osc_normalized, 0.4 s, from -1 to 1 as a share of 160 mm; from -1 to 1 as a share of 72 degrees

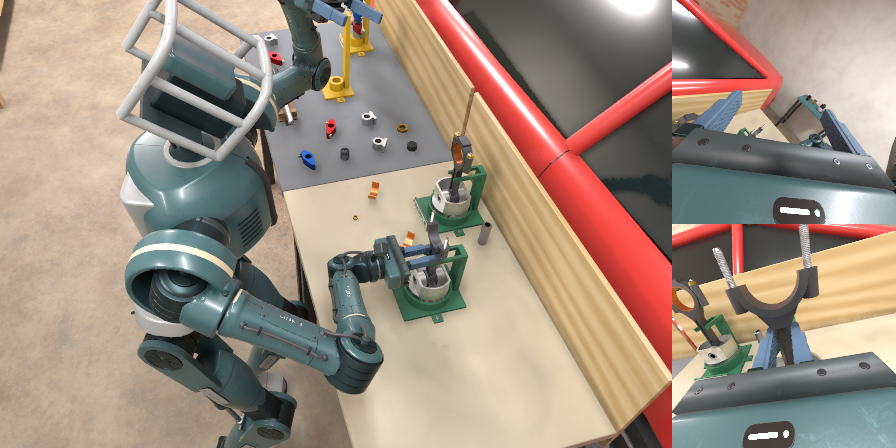R 496 62 157, 94 34 0, 34 -94 0, 20. L 302 294 582, 79 -60 -7, -54 -76 37, 110. Base. Camera 344 -733 1170, -5 65 -76, 100 9 0

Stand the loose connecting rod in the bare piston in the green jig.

[0.000, 0.000, -0.002, -0.002, 0.003, 0.000, 0.35, 0.000, 0.000, 0.000, 0.000, 0.000, 0.000, -1.00, 0.000, 0.000, 0.000]
